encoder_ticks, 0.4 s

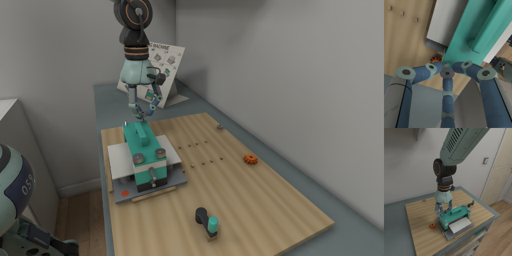R joints -5 17 121 0 37 -168, 403 35 989, 0 0 -100, -99 13 0, 19, tips 0 -18 146, 14 9 147, -16 9 146. Torso joints 313. Base. Camera 308 -504 1237, 37 79 -49, 91 -41 3
1993,2245,3421,2042,2471,141,19,0,-18,146,14,9,147,-16,9,146,313,0,0,2048

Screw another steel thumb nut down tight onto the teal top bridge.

1991,2256,3418,2037,2470,148,4,0,-13,144,7,5,143,-7,4,142,313,0,0,2048
